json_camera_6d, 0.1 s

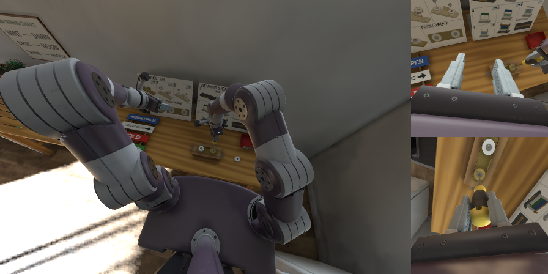R 48 -4 762, 1 52 85, -31 -81 50, 31. L -194 -150 638, 39 -8 92, 81 50 -30, 50. Base. Camera 877, 0 -52 -86
{"right": {"position": [0.048, -0.004, 0.762], "rotation": [-0.951, 0.268, -0.157, -0.310, -0.808, 0.500], "gripper": 0.031}, "left": {"position": [-0.194, -0.150, 0.638], "rotation": [0.436, -0.861, -0.261, 0.812, 0.502, -0.299], "gripper": 0.050}, "base": [0.000, 0.000, 0.000]}

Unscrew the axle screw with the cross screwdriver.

{"right": {"position": [0.048, -0.004, 0.762], "rotation": [-0.994, -0.093, 0.063, 0.112, -0.849, 0.517], "gripper": 0.021}, "left": {"position": [-0.194, -0.150, 0.638], "rotation": [0.437, -0.860, -0.262, 0.812, 0.503, -0.297], "gripper": 0.050}, "base": [0.000, 0.000, 0.000]}
